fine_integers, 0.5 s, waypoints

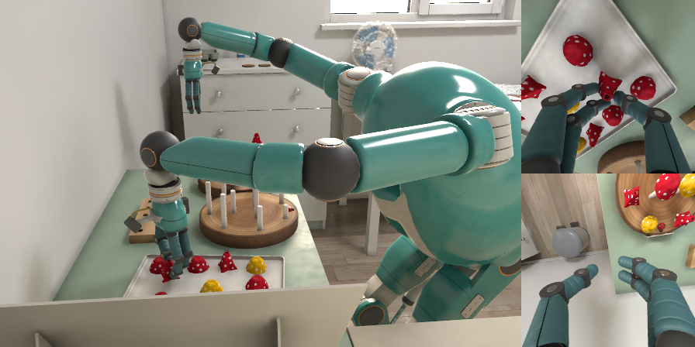R 507 -526 203, -1 0 -100, 29 96 0, 28, tips 0 -23 146, 12 22 146, -12 22 146. L 649 113 43, -1 0 -100, 40 -92 0, 10, tips 0 16 145, 12 -20 147, -12 -3 146. Base. Camera 677 874 528, -24 -90 -37, -96 27 -1
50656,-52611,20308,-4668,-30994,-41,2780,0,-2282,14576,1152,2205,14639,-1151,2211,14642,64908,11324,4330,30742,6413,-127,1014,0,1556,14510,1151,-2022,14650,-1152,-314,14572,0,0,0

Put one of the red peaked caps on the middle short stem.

50642,-52619,20316,-4669,-30996,-42,2787,0,-2352,14568,1152,2232,14643,-1152,2257,14713,55988,5020,12335,31012,5334,-49,0,0,1360,14408,1151,-1524,14551,-1152,-245,14571,-13,8,1
